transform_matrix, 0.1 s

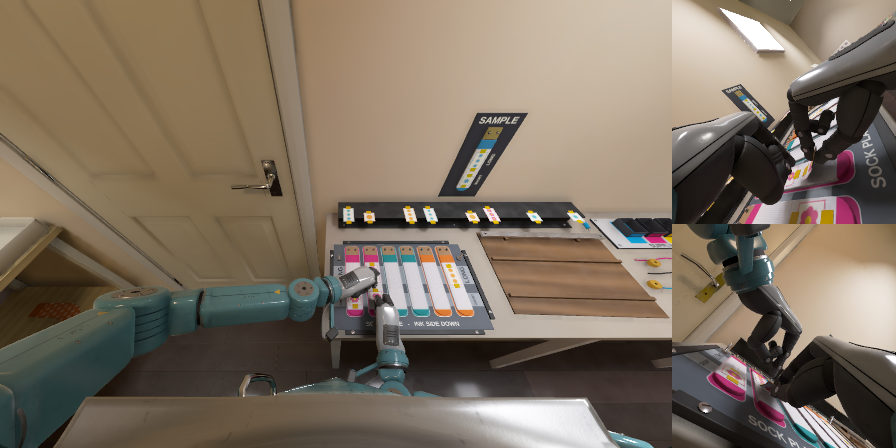R 340 -112 34, 77 0 -64, 64 -12 76, 0, tips 16 41 124, 17 52 126, 6 44 66. L 380 -101 44, 27 -47 -84, -42 73 -54, 0, tips 21 -44 80, 18 -48 124, 6 -44 75. Base. Head 0 50. Camera 111 0 627, 64 0 -77, 0 -100 0
right matrix: 0.076 0.637 0.767 0.340 0.993 -0.117 -0.001 -0.112 0.089 0.762 -0.641 0.034; gripper: 0.000; thumb: 0.016 0.041 0.124; index: 0.017 0.052 0.126; middle: 0.006 0.044 0.066
left matrix: -0.867 -0.421 0.266 0.380 -0.498 0.730 -0.467 -0.101 0.003 -0.538 -0.843 0.044; gripper: 0.000; thumb: 0.021 -0.044 0.080; index: 0.018 -0.048 0.124; middle: 0.006 -0.044 0.075
base: 0.000 0.000 0.000
head: 0.001 0.872

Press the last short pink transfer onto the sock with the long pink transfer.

right matrix: 0.076 0.637 0.767 0.339 0.993 -0.116 -0.002 -0.112 0.088 0.762 -0.642 0.031; thumb: 0.017 0.046 0.122; index: 0.018 0.045 0.124
left matrix: -0.867 -0.402 0.295 0.373 -0.498 0.706 -0.503 -0.107 -0.006 -0.583 -0.812 0.034; index: 0.017 -0.048 0.124; middle: 0.006 -0.044 0.074
head: 0.000 0.871
